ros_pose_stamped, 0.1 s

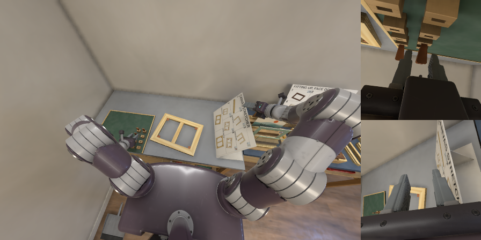R 525 -315 348, 69 39 -62, 4 -87 -50, 40. L 362 413 69, 79 -1 -61, 1 100 -1, 31. Base. Camera 12 11 885, 55 8 -83, 15 -99 0
right_pose: {position: {x: 0.5248, y: -0.3153, z: 0.3477}, orientation: {x: -0.896, y: 0.077, z: -0.361, w: 0.247}}
right_gripper: {position: 0.0398}
left_pose: {position: {x: 0.3621, y: 0.4132, z: 0.0688}, orientation: {x: 0.001, y: 0.897, z: -0.005, w: 0.442}}
left_gripper: {position: 0.0313}
base: {forward: 0.0000, left: 0.0000, turn_left: 0.000}

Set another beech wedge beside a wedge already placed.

right_pose: {position: {x: 0.5249, y: -0.3154, z: 0.3476}, orientation: {x: -0.896, y: 0.077, z: -0.361, w: 0.247}}
left_pose: {position: {x: 0.3688, y: 0.4163, z: 0.0628}, orientation: {x: -0.003, y: 0.897, z: -0.003, w: 0.442}}
